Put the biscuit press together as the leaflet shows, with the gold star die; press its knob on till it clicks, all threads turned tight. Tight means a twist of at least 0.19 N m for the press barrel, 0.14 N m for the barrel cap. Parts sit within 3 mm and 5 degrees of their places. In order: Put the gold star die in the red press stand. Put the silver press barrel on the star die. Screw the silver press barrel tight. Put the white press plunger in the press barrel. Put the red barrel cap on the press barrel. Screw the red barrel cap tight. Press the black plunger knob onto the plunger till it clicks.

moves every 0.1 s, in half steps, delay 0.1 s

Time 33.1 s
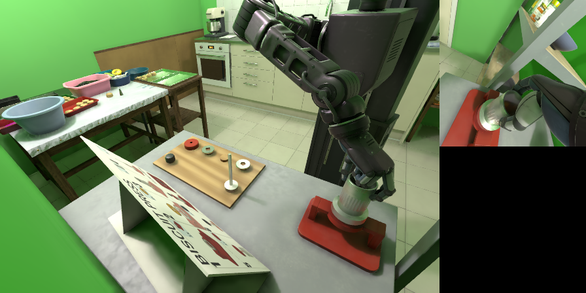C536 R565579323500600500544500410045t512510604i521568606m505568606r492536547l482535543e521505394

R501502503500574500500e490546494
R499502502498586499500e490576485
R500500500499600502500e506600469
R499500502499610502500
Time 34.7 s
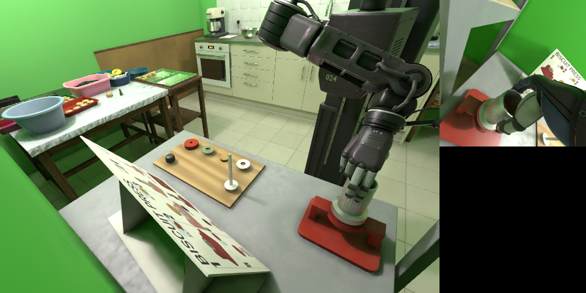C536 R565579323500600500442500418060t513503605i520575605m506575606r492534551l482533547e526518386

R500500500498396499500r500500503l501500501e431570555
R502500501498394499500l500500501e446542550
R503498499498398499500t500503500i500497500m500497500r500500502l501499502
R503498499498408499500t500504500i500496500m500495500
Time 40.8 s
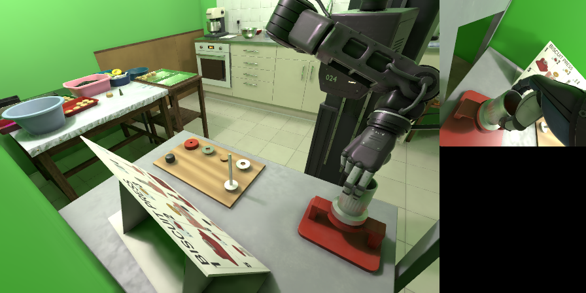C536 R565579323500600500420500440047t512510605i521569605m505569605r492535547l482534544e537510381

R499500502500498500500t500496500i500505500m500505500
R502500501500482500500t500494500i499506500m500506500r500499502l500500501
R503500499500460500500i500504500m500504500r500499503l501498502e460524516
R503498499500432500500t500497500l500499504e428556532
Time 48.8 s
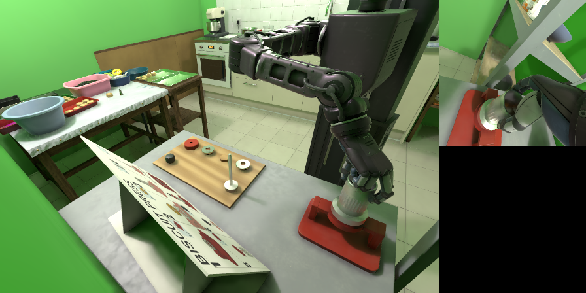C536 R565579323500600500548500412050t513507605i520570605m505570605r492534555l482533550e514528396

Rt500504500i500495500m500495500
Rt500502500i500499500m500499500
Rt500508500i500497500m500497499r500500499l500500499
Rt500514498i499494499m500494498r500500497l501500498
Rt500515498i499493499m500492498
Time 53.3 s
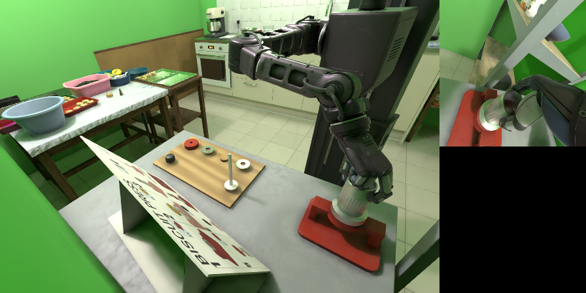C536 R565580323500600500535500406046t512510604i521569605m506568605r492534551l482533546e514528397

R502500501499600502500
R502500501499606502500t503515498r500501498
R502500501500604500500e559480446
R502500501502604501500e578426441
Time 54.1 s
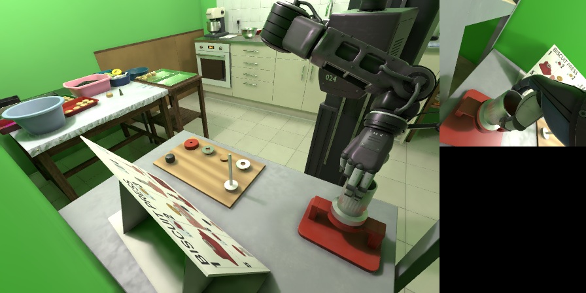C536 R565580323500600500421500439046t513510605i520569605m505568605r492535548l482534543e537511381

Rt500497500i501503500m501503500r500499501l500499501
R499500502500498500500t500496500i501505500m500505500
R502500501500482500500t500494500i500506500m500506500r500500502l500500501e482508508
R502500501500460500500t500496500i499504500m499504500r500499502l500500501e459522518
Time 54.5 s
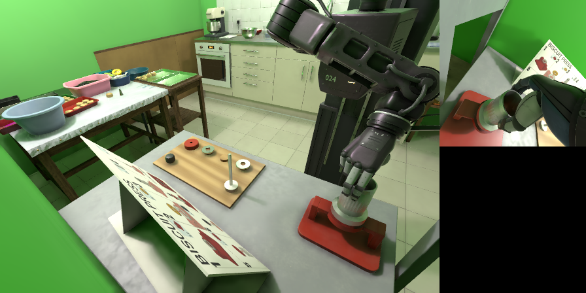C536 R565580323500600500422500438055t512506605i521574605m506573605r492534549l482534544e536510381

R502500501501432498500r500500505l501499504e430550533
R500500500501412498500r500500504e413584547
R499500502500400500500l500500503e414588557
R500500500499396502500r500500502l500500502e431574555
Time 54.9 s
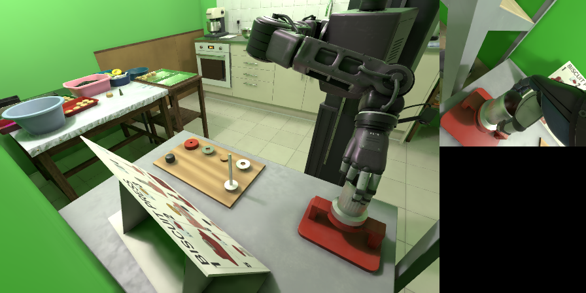C536 R565580323500600501457501410059t512503605i520575605m505575605r492534553l482533548e526519386

R502500501498396499500r500500502
R503498499498396499500t500503500i500496500m500496500l500500502
R503500499498408499500t500505500i500495500m500495500l500500501
R501498498498424499500i500495500m500495500
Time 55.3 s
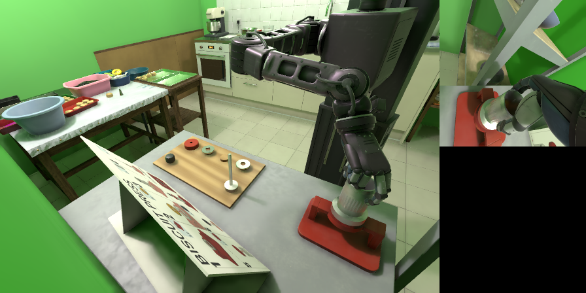C536 R565580323499600500531500405054t512505605i520572605m505572605r492534556l482533550e514528396

R501498498499454497500t500504500i500495500m500495500
R503498499501478498500t500504500i500495500m500498500
R504500500500494500500t500504500i500495500m500501500
R503500502i500498500m500498500
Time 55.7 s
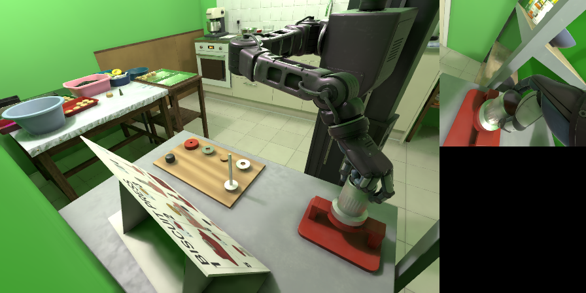C536 R565580323500600500551500414049t513508605i520569605m505570605r492534556l482533550e514529397

Rt500510499i500496500m500495499r500500498l501500498
Rt501515498i499494499m500492498
Rt501515498i499492499r500500497
Rt501516498i499491499m500491499l501500498
Rr500500498
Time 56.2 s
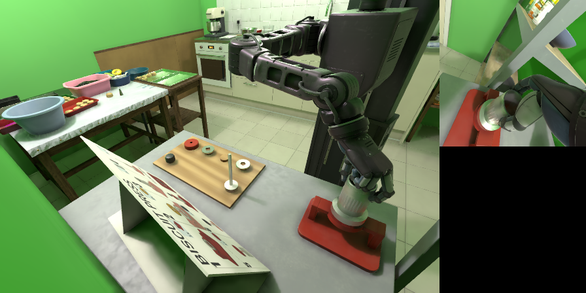C536 R565580323500600500551500414046t513510604i520569605m505569605r492534553l483533548e514529397

R503498499500510500500r500500498l500500498
R503500499500528500500r500500498l500500498
R502500501502552501500
R502500501502578501500r500500498l500500498
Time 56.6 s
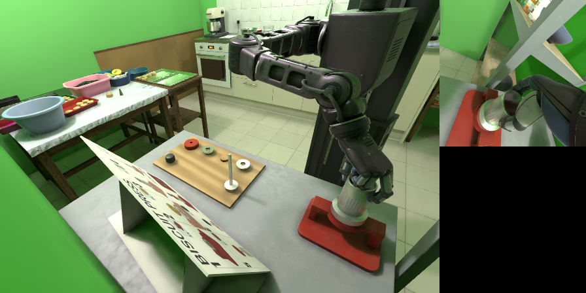C536 R565580323500600500535500406046t512510604i520568605m505568605r492534551l483533546e514528396

R502500501500596500500
R500500500499604502500
R500500500499606502500r500501498l500501499e549500452
R502500501502604501500e567450444
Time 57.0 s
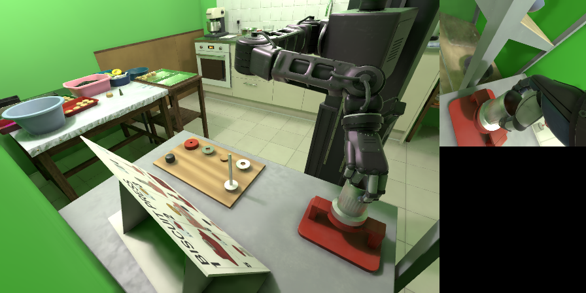C536 R565580323500600500470500405046t512510604i520568605m505568605r492534549l482533544e520528390

R502500501500600500500e583406444
R501500503499586502500e590398453
R501500503499564502500t501510499i500495500m500495499e574426469
R499500502500536500500t500502500i500499500m500499500
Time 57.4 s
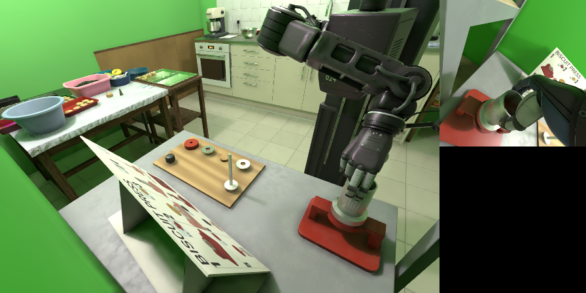C536 R565580323500600500425499433046t512510604i520568605m505568605r492534548l482534544e532515382

Rt500498500i500502500m500502500
Rt500496500i500504500m500504500
R502500501500490500500t500494500i500507500m500507500r500500501l500500501
R502500501500470500500i500505500m500505500r500498502l500500503e475512511
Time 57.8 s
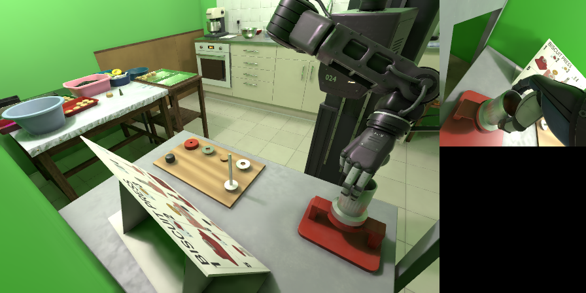C536 R565580323500600500419500441052t512507604i520571605m505571605r492534548l482534544e537510380

R503500499500446500500t500497500r500499505l500499502e447534524
R502500501501420498500r500500504l500499505e419568541
R500498500500404500500t500501500r500500503e408588555
R499498502500398500500r500500502e420584558
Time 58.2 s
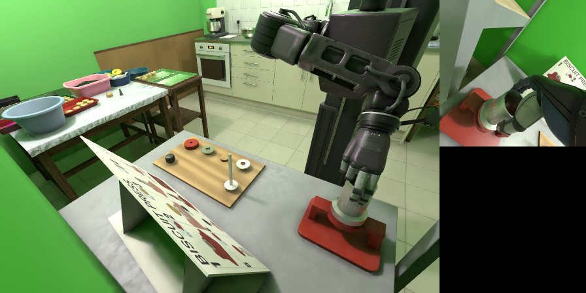C536 R565580323500600501456501410060t512503604i520575605m505575605r492534553l482533548e524521387

R500500500498396499500e437558553
R503500499498394499500r500500502
R503500499498400499500t500505500i500495500m500495500
R503498499498414499500
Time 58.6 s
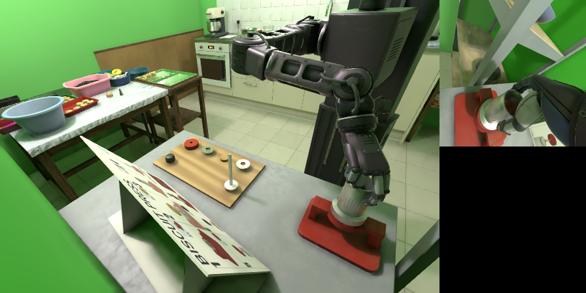C536 R565580323499600500525501403057t512504604i520574605m505574605r492533555l482533549e515528396

R503498499498440499500t500505500i500495500m500495500l500500501
R503498499498466499500t500505500i500495500m500495500
Rt500504500i500495500m500495500
Rt500501500i500499500m500499500
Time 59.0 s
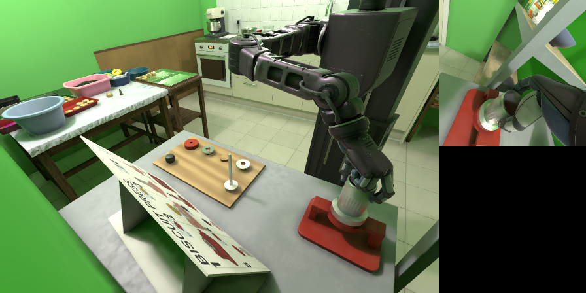C536 R565580323500600499550500414048t513509605i520569605m505569606r492533555l482533550e514529397

Rt500507500i499497500m500497499r499501499l501500499
R502500501t500513499i499495500m500495499r500500498l501500498
Rt501516498i499493499m500493498r500500497
Rl501500498
Rt500516498i499491499m500491498r500500498l501500498
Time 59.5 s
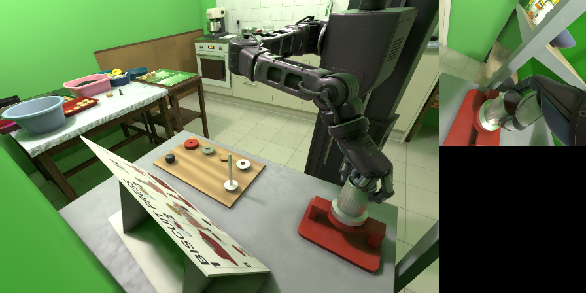C536 R565580323500600499551500414046t513511605i520569605m505569605r492533552l483533548e514529397

R503500499502502501500r500500498
R503498499500518500500r500500498l500500498
R503500499500540500500
R502500501500566500500r500500498l500500498
R502500501502588501500
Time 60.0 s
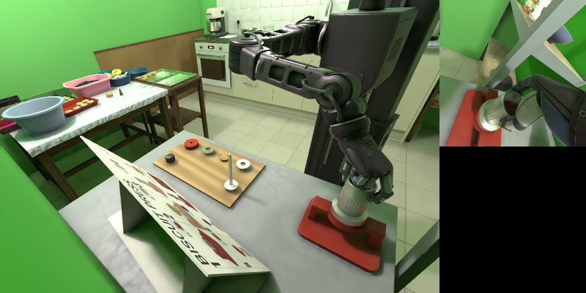C536 R565580323500600500540500408046t512510605i520568605m505568605r492533550l483533546e514528396

R502500501500600500500
R502500501500606500500t502516498r499501499l500501499
R502500501500606500500e554478450
R502500501500604500500e578426441
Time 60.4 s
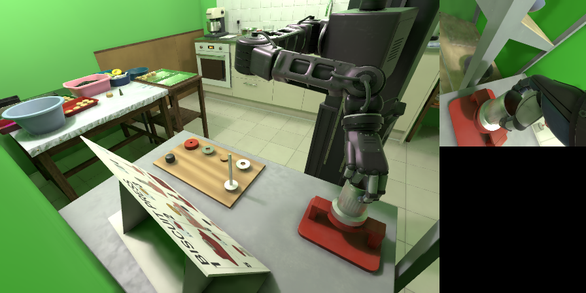C536 R565580323500600500478500402046t512510605i520568605m505568605r492533549l482533545e519528391

R501500503499592502500e585398450
R501500503499576502500t502513498i499493499m500493499r500501499l500500499e586408460
R501500503500550500500t501506500i500497500m500497500e561446475
Rt500499500i500501500m500501500r500500501l500500501
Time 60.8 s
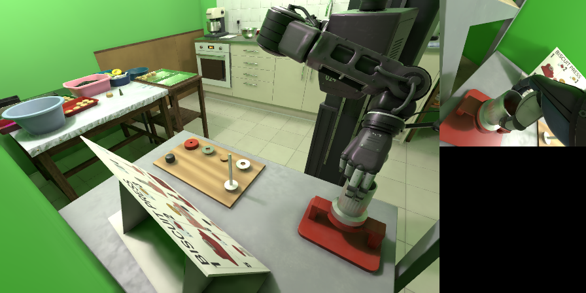C536 R565580323500600499426500433046t512510605i520568605m505568605r492534548l482534544e534513381

Rt500497500i500503500m500503500r500499501l500500501
R500500500502498501500t500495500i500505500m500505500
R502500501502482501500t500494500i499506500m500506500r500500502l500500501e484508507
R503498499500460500500m500504500r500500502e459522518
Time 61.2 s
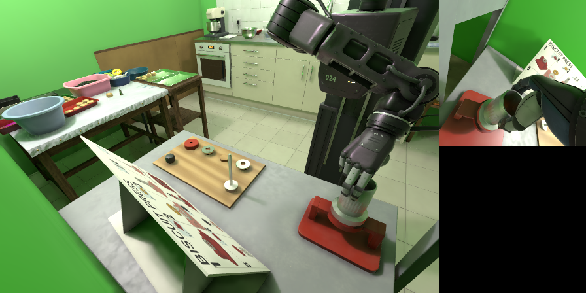C536 R565580323500600500420500440054t512506605i520573605m505572605r492534549l482534544e537510380

R502498501498432499500t500498500i500502500r500501504l501498503e426550536
R500500500498410499500r500500503l501498503e413582547
R499502502500400500500r500500503e415594555
R500500500500396500500e431576555
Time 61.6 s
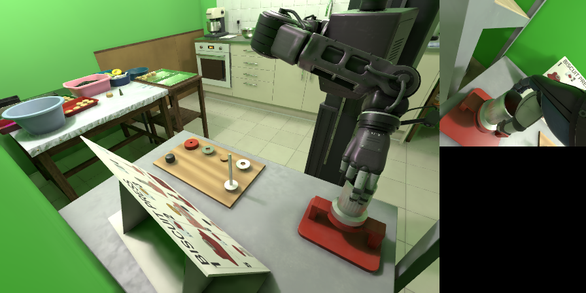C536 R565580323500600500457500410060t512503605i520576605m505575605r492534553l482532548e522523388

R500500500500396500500r500500502l500500501
R503498499498396499500t501503500i500496500m500496500r500500502l500501502
R503498499498408499500t501504500i500494500m500495500
R504498498499424497500t500504500m500495500
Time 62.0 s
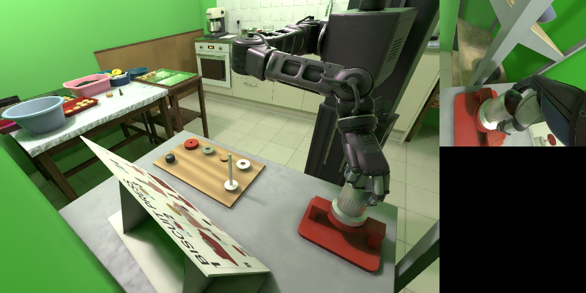C536 R565580323499600500524501403057t512504605i520574605m505574605r492534555l482532549e514528396

R501498498499454497500t500504500i500495500m500495500
R503498499498478499500t500504500i500495500m500495500
Rt500504500i500495500m500495500
R503500502500500500500t500501500i499499500m500499500
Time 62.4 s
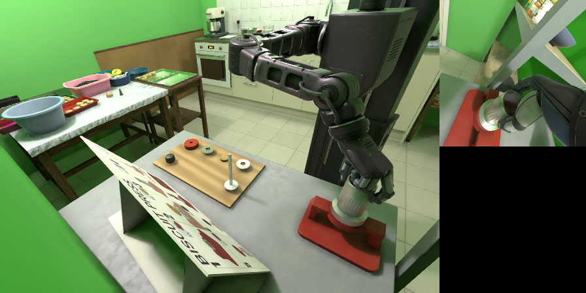C536 R565580323500600499551500414048t513508605i520569605m505568606r492534556l482533550e514529397

Rt500507500i499497500m500497499r500500499l500500499
Rt501513499i499494500m500494499r500500497l500500498
R502500501t501516498i500492499m500493498l501500498
Rt501514498l501500498
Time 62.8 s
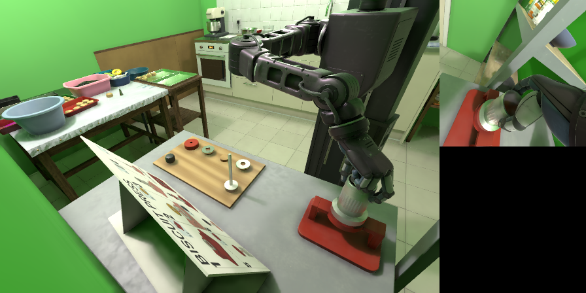C536 R565580323500600500550500414046t512509605i520568606m505568605r492534554l482533549e514529397

Rt501515498i499491499m500491498r500500498l501501498
R502500501500508500500i499491499r500500498
R502498501500528500500r500500498l500500498
R502500501502552501500
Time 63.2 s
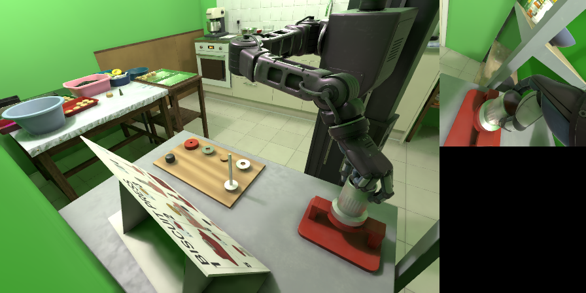C536 R565580323500600500544500410045t512510604i520568605m505568605r492534551l483534546e514529397

R502500501502578501500r500500498l500500498
R501500503500596500500
R501500503499606502500
R502500501499606502500t502515498r500501498l500501499e549498452
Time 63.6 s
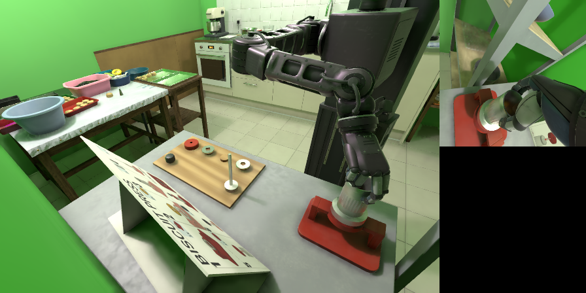C536 R565580323500600500496500400045t512510604i520568605m505568605r492534550l482534545e516528394

R503500502502604501500e568452442
R503500502500600500500e583404444
R501500503501584503500e590396453
R501498503501564503500t501509499i499495499m500495499e577426466
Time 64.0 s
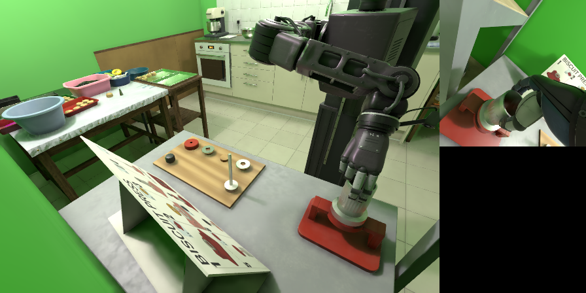C536 R565580323500600500429500429045t512510604i520568605m505568605r492535548l482534544e532515382

R501498503502536501500t500502500i500499500m500499500
Rt500498500i500502500m500502500
Rt500496500i500504500m500504500
R502500501500490500500t500494500i500507500m500507500r500500501l500500501
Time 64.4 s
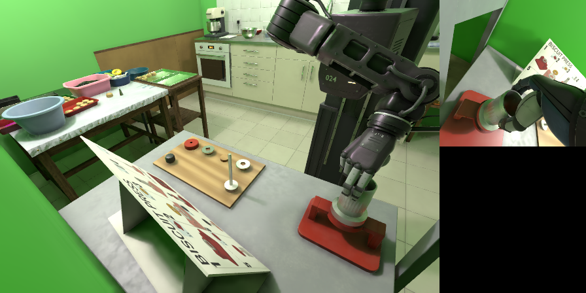C536 R565580323500600500419500441049t512508604i520569605m506569605r492535548l482534544e537511380

R503500499500470500500r500498502l500498502e475510511
R502500501500446500500t500497500i500503500m500503500r500499505l500499504e447532524
R502500501500422500500r500500503e419568541
R499500502500404500500t501500500r500500502l500500503e408590555
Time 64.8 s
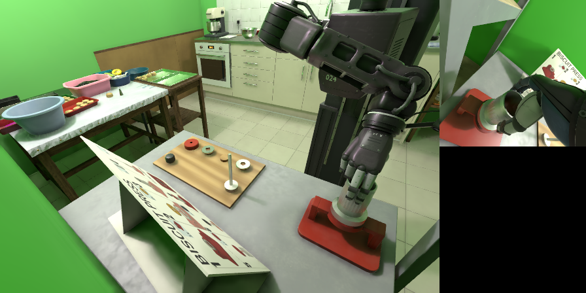C536 R565580323500600501442500419060t512503604i520575605m506575605r492533552l482533547e529516384

R498500499498396499500r500500502l501499502e420580558
R500500500498396499500l501499502e437556553
R503500499498396499500
R503498499498402499500t500505500i500494500m500495500r500500502
